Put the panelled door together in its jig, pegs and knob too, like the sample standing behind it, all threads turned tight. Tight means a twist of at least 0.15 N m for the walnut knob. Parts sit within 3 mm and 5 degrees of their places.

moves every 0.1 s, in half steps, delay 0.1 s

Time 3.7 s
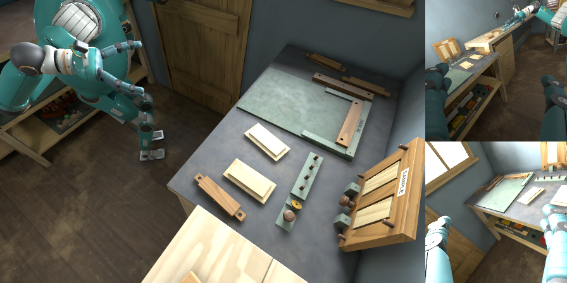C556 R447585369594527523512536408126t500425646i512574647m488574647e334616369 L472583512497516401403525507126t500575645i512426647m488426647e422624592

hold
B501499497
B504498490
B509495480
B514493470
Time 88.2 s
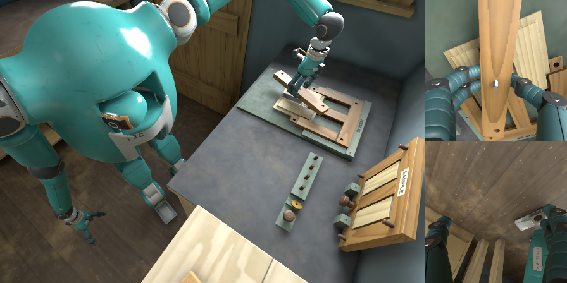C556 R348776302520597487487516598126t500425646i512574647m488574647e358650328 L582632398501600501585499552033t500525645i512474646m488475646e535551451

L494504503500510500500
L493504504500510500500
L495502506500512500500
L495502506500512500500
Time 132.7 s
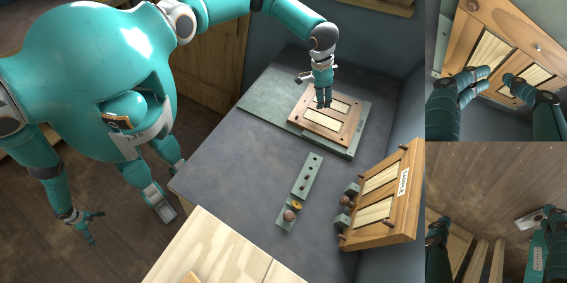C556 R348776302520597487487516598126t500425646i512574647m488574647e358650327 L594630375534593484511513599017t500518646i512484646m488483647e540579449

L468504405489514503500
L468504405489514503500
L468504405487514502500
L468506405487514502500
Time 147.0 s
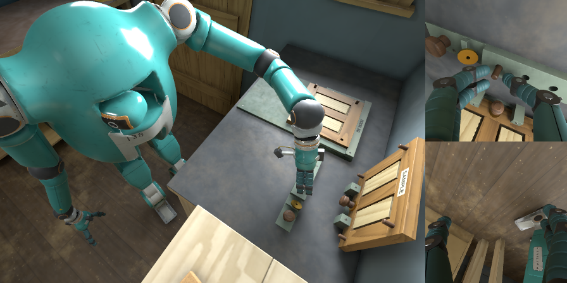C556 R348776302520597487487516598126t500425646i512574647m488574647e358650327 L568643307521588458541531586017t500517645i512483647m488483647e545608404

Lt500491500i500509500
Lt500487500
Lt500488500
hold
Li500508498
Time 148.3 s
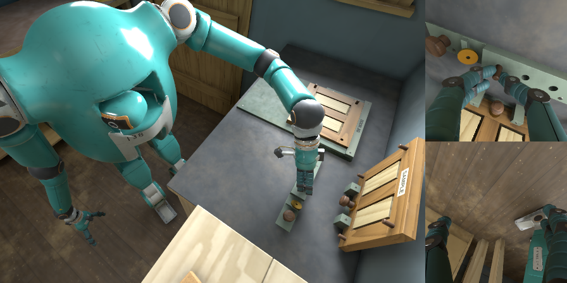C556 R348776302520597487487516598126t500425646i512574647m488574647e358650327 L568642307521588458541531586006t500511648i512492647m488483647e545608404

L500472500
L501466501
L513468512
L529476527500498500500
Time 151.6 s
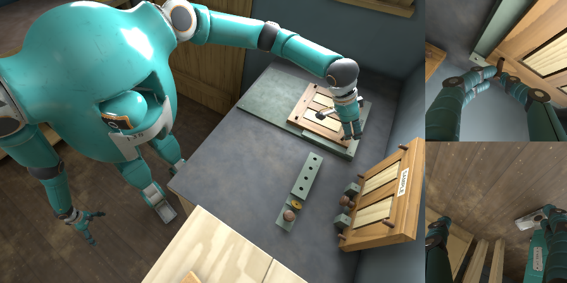C556 R348776302520597487487516598126t500425646i512574647m488574647e358650327 L611634349548585480507519598006t500511648i512493646m488483647e547596425

L500512500
L500506500
hold
L500504500
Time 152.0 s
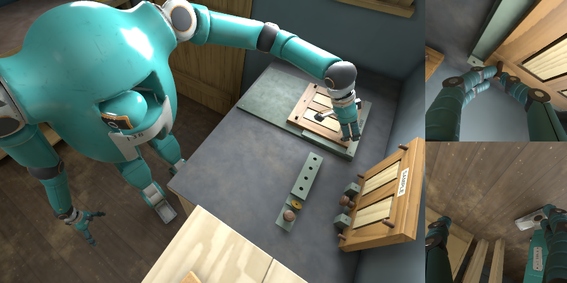C556 R348776302520597487487516598126t500425646i512574647m488574647e358650327 L611636349548585480507519598006t500511648i512493646m488483647e547597425

hold
Lt500494498i500499500
Lt500498499i500499500
L500504500t500501500m500499500
Lt500503500i500500499m500497500
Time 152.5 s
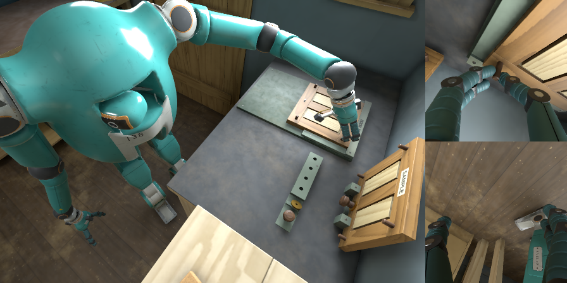C556 R348776302520597487487516598126t500425646i512574647m488574647e358650327 L611636349548585480507519598007t500511648i512490647m488483647e547597425

L500500500501500501500t500504500i500499499m500496500
L501488499506504503500t500505500i500497500m500495500
L501476499510508501500t500512498i500488500m500489500
L501472499514510502500t500509498i500489500m500493500
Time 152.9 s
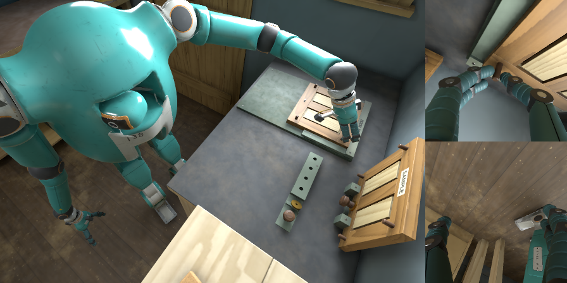C556 R348776302520597487487516598126t500425646i512574647m488574647e358650327 L611636349547586481508517598014t500515648i512489646m488480647e547596424

L500474494516512504500t500505498i500493500m500498500
L495484485516512504500m500503500
L492496476516512504500t500499500m500506500
L491500475513510504500t500499500
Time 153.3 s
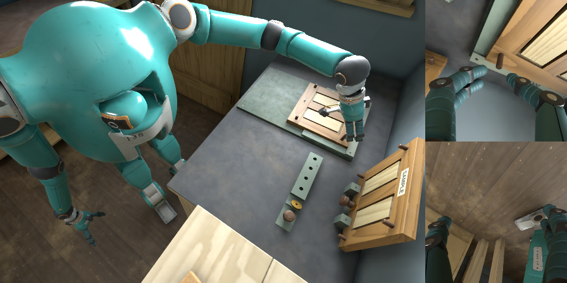C556 R348776302520597487487516598126t500425646i512574647m488574647e358650327 L611631348544589487516506599029t500523646i512480646m488474647e549592420

L494500480510506504500
L495500490
L499500499503502500500
L500500500
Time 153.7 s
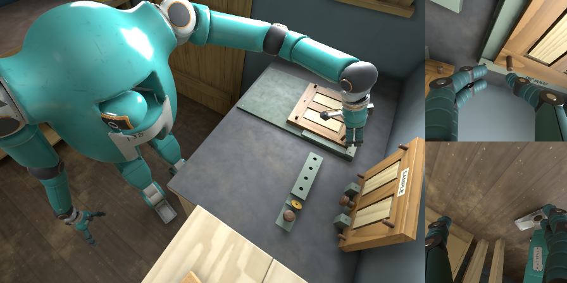C556 R348776302520597487487516598126t500425646i512574647m488574647e358650327 L609631344541591492521499598026t500522646i512480646m488479647e550592413

hold
hold
L500506497
L500512497
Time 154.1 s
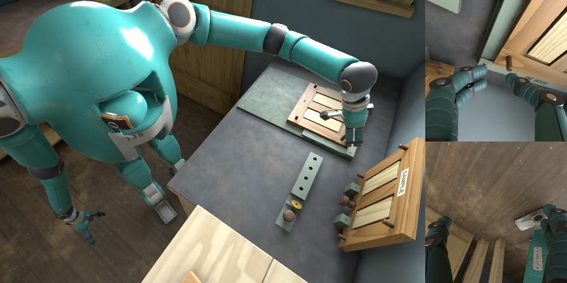C556 R348776302520597487487516598126t500425646i512574647m488574647e358650327 L609631344541591492522499598026t500522646i512480646m488479647e550592413

L500516497
L500514500
L499520501
L500520503
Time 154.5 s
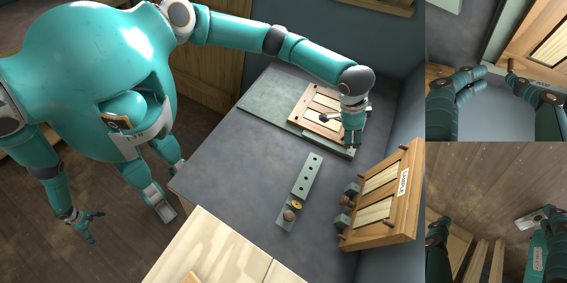C556 R348776302520597487487516598126t500425646i512574647m488574647e358650327 L609634343542591492522499598025t500521645i512480646m488479647e550593413

L500520503
L500520503t500501500
L499520501
L499522501
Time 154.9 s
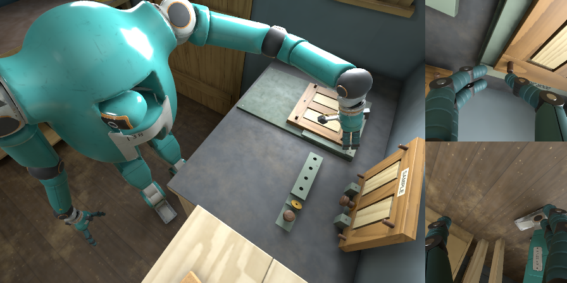C556 R348776302520597487487516598126t500425646i512574647m488574647e358650327 L609635344542590492522498598025t500521645i512480646m488479647e550594413

L499526501
L499528501t500502501
L499526501t500502502
L499526501
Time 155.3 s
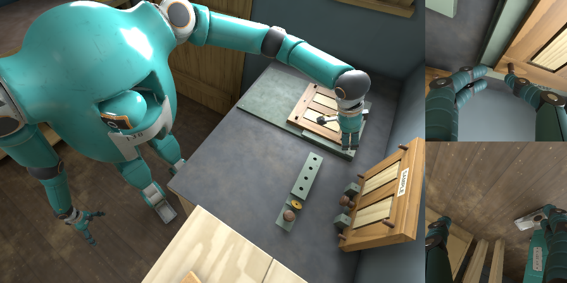C556 R348776302520597487487516598126t500425646i512574647m488574647e358650327 L609636344543590492522498598024t500520644i512480646m488479647e550594413

L499528501t500504503
L499530501
Lt500506503
hold
Lt500507504
hold
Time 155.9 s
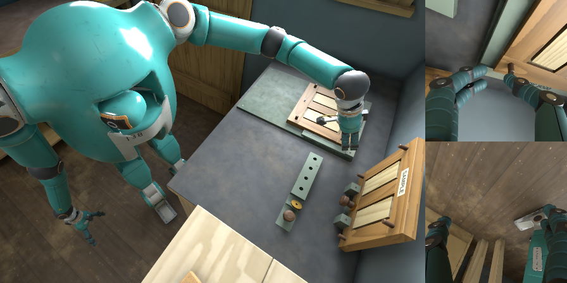C556 R347776302520597487487516598126t500425646i512574647m488574647e358650327 L609636344543590493522498598023t500519644i512480646m488479647e550594413

L503502500499500501500t500508504
L503498503499500504500
L499490504496498504500t500507502
L483472506
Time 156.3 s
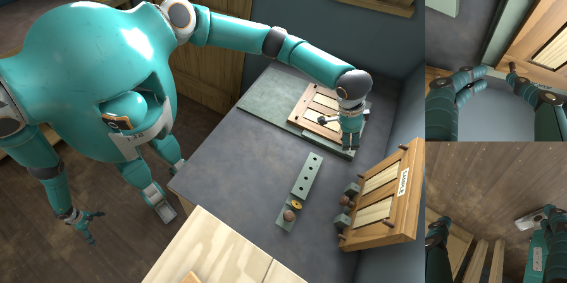C556 R348776302520597487487516598126t500425646i512574647m488574647e358650328 L609635344541591492521498598030t500526648i512480646m488479647e550594413

L468458505t500499499
L462470503t500496498
L465490503t500495498
L480502501
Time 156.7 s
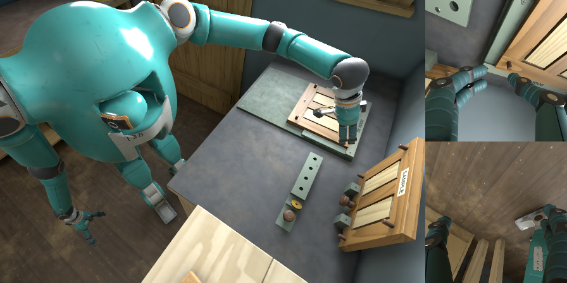C556 R348776301520597487487516598126t500425646i512574647m488574647e358650327 L602629344542591492521499598028t500525646i512480646m488479647e550592416

hold
L500502500
hold
Li500499500
Lt500507502i500492502m500492502
Lt500524505i500475505m500475505
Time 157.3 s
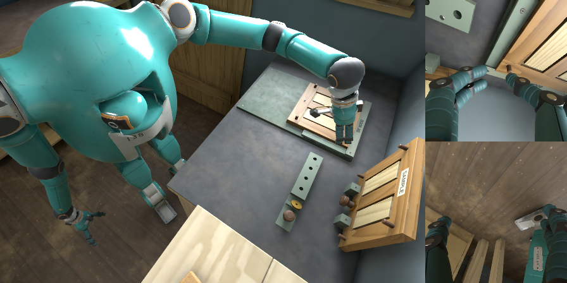C556 R348776301520597487487516598126t500425646i512574647m488574647e358650327 L601629344541591492521499598029t500524646i512478647m488478647e550592417

Lt500540503i500463503m500460503
Lt500543497i500456497m500460498
Lt500530495m500469495
Li500482496
